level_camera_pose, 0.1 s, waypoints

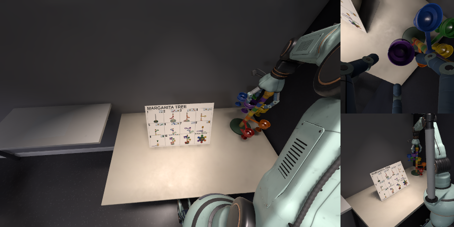R 451 448 438, 0 100 0, 100 0 8, 78, tips 0 -47 146, 41 23 146, -41 24 147. Base. Camera 802, 0 79 62, 100 0 0
R613612360500600500600500508078t500500500i500500500m500500500 B500500500

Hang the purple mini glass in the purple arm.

R617610336500600500600500508078t500499500 B500501500
